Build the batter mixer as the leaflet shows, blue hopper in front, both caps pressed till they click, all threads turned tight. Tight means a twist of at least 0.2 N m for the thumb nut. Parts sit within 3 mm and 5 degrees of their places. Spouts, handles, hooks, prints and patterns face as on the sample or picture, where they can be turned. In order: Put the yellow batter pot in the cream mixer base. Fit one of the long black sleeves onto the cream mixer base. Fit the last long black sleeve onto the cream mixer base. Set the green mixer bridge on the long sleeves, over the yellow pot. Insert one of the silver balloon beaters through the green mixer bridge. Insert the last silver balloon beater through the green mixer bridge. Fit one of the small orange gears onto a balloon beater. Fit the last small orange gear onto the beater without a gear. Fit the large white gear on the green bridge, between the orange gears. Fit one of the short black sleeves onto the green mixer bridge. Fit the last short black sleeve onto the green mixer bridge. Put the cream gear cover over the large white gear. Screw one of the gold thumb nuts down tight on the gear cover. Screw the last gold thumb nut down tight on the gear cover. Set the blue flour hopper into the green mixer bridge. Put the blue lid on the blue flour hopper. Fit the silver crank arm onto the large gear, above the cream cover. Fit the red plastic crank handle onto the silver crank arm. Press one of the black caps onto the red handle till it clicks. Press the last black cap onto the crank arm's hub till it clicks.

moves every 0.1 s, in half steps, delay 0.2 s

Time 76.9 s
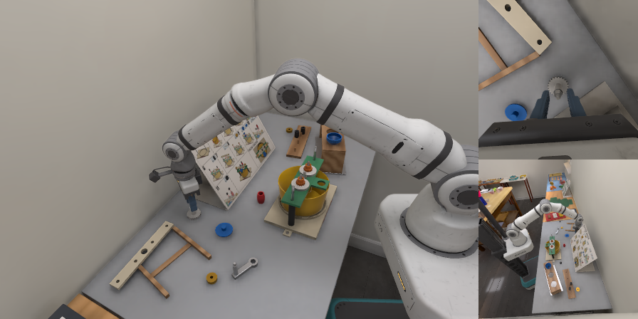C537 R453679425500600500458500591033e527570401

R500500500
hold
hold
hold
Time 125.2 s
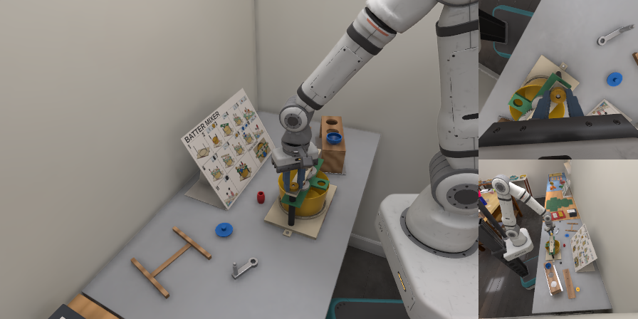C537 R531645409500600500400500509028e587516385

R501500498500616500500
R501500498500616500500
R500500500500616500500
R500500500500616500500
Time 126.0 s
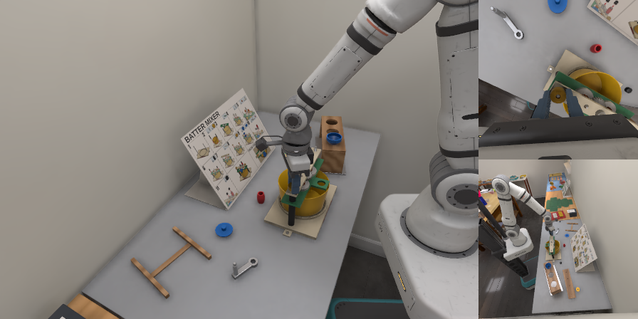C537 R532645408500600500510500600028e587516385

R500500500501616498500
R500500500501614498500
R500500500500614500500
R500500500501616498500
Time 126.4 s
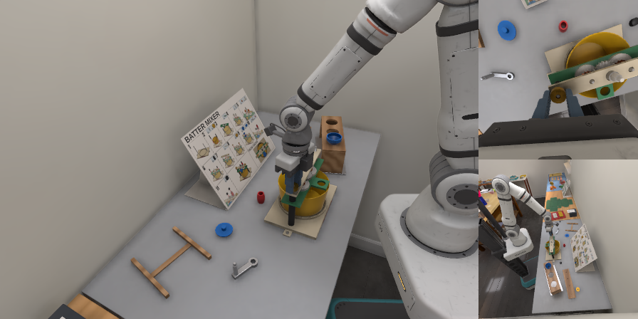C537 R531645408500600500581501558028e587516385

R500500500501616498500
R499500502501616498500
R499500502500614500500
R500500500500614500500
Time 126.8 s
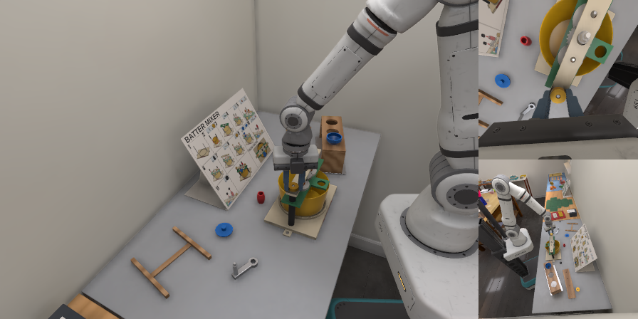C537 R531645408499600500597501477028e587516385

R500500500500616500500
R500500500498616499500
R500500500498616499500
R502500501500616500500
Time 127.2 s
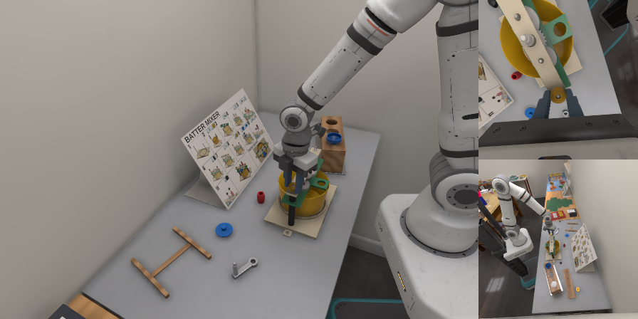C537 R531645408499600500548500412028e587516385

R502500501500608500510
R502500501500568500500
R500498500
R500498500500504500500
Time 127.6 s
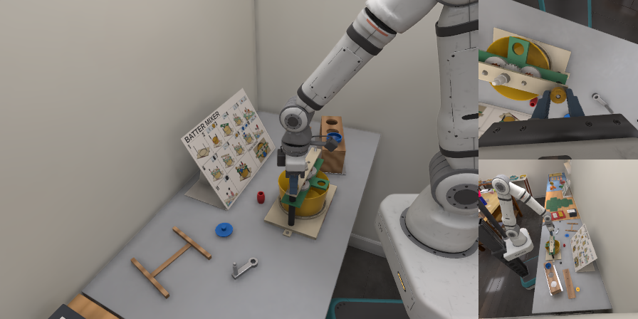C537 R531645409499600500479500402038e587516385

hold
R500500500
hold
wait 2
R500500500500454500500
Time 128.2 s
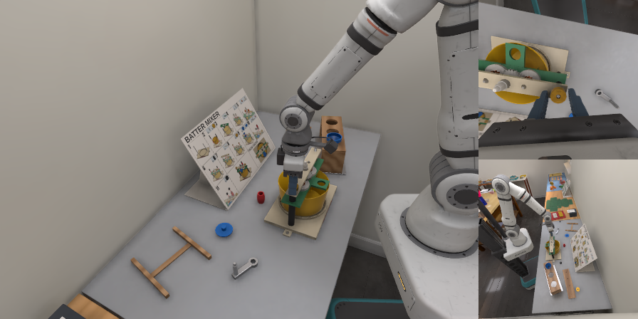C537 R531645408499600500477500403038e587516385

R500500500500406500500
R500500500498386499500
R500498500498386499500
R500498500500386500500
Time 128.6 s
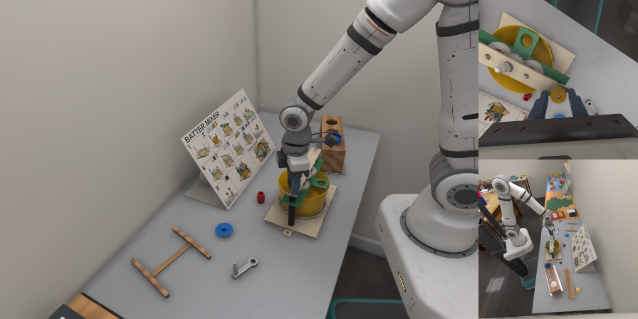C537 R531645408500600500540500409038e586516385

R501500498500384500500
R501500498500384500500
R500500500500384500500
R502500501499386502500
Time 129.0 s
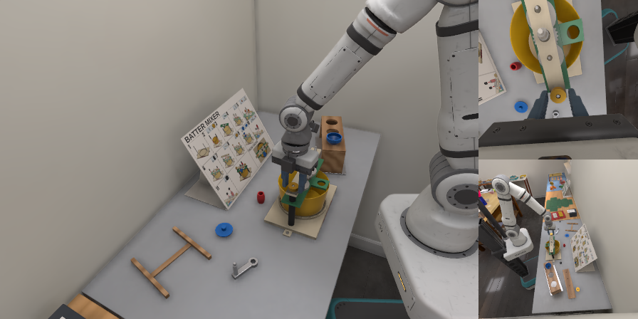C537 R531645408500600500592500460038e586516384

R502500501500386500500
R500500500500384500500
R498500499500384500500
R500500500500386500500
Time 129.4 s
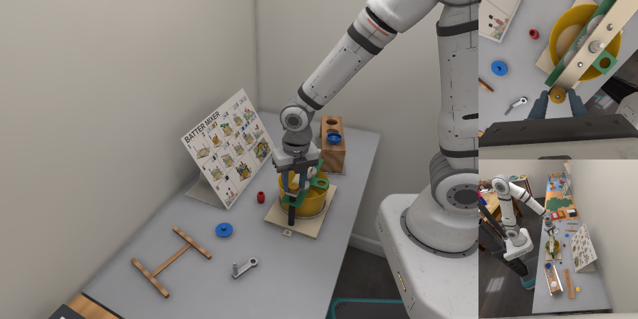C537 R531645408500600500586500552038e587516384

R502500501500386500500
R502500501500384500500
R500498500500384500500
R500498500501384498500
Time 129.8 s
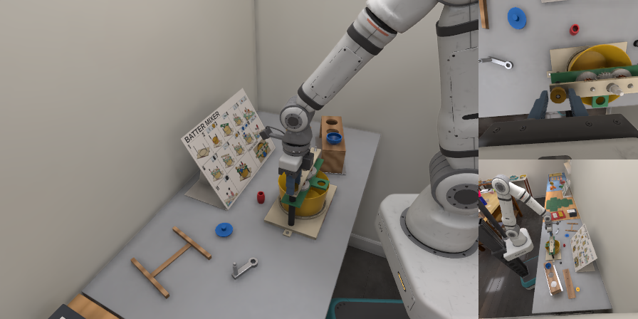C537 R532645408499600500529500596038e587516385

R500500500501384498500
R500500500500386500500
R500500500500386500500
R500500500500384500500
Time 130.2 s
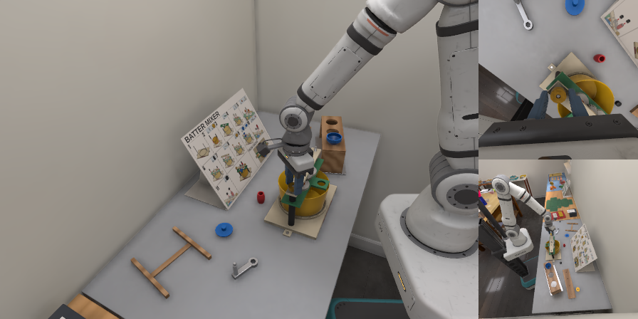C537 R531645408500600500439500579038e587516384

R500500500500384500500
R499500502500386500500
R500500500500386500500
R500500500500384500500
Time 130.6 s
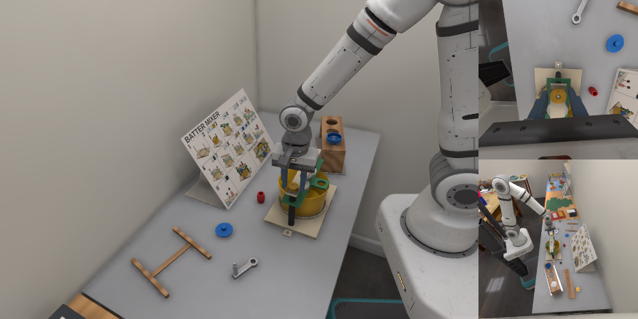C537 R531645409500600500400500506038e587516385

R500500500500384500500
R500498500500384500500
R500498500500392500484
R500500500500432500500
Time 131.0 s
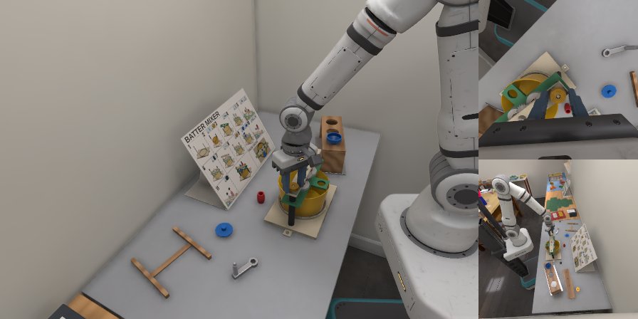C537 R531645408500600500429500429038e587516384

R500502500500482500500
R500502500500544500500
R500502500500590500500
R500502500500612500500
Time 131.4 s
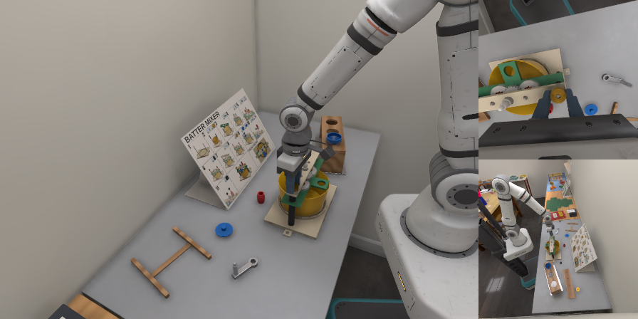C537 R531645408500600500434500424028e587516385

R500502500500618500500
R500502500500618500500
R500502500500618500500
R500502500500618500500
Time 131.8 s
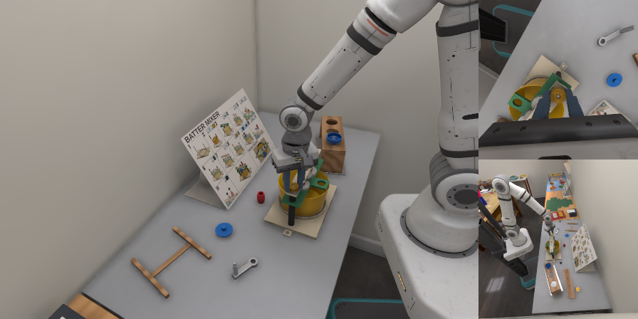C537 R531645409500600500400500497028e587516385

R500502500500618500500
R500502500500616500500
R500502500500616500500
R500502500500618500500
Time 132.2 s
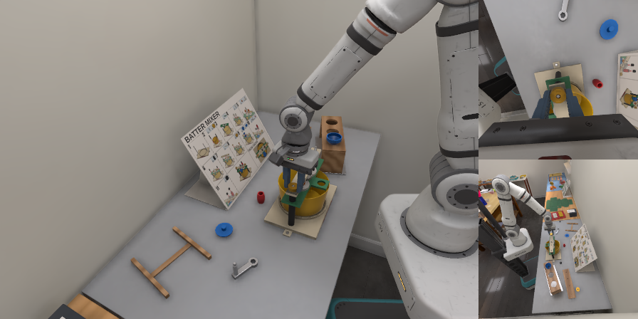C537 R531645408500600500439500579028e587516385

R500502500500618500500
R500502500500618500500
R500502500500618500500
R500502500500618500500
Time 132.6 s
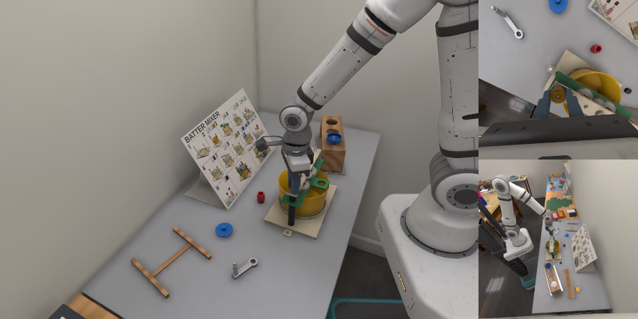C537 R532645408500600500520500598028e586516385

R500502500500618500500
R500502500500616500500
R500502500500616500500
R500502500500618500500
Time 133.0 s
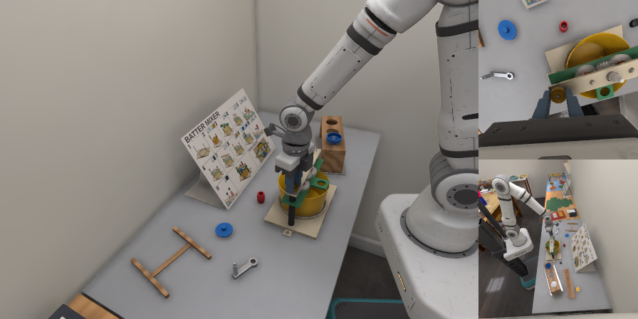C537 R531645408500600500581500559028e587516385

R500502500500618500500
R500502500500618500500
R500502500500618500500
R500502500500618500500
